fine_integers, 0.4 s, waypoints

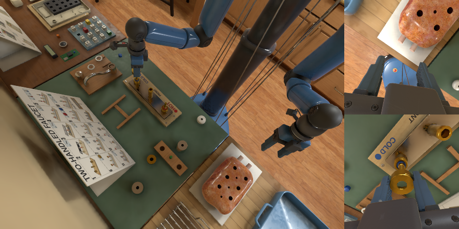R 367 -410 1015, 4 -3 -100, 76 65 1, 39. L 393 243 1073, 25 2 -97, 19 -98 3, 58. Base. Camera 771 -78 1702, -41 -11 -91, -52 85 13
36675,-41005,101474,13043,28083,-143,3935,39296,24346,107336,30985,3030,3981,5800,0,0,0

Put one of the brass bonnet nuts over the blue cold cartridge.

36638,-41052,97486,13197,28418,-56,2900,39294,24347,107311,30988,3029,3979,5800,-9,12,1
